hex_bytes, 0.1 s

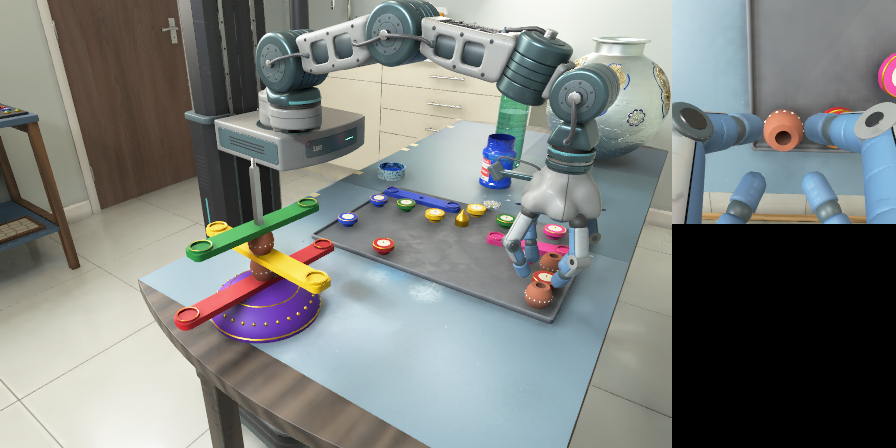R 323 378 612, 0 100 0, 98 0 17, 50, tips 0 -35 157, 35 0 158, 0 34 158, -34 0 158. Base. Camera 458, 0 45 89, 100 1 0

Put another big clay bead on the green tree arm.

7FE7F48B5800800800AFD800800800800800800800800800800800800800800800
